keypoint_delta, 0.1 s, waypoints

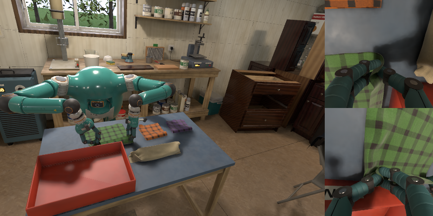R -292 633 760, 36 93 10, 63 -32 71, 0, tips 0 -4 142, 12 8 145, -12 8 145. L -112 648 835, -6 99 -10, 42 -7 -91, 0, tips 0 3 143, 12 -4 144, -12 -6 145. Base. Camera 689, 5 46 89, 99 -11 0

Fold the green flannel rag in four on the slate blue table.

R500500499500501502500500502t500513493i500486494m500488495 L502500497500500501500500501t500485492i500510496m500514494 B500500500
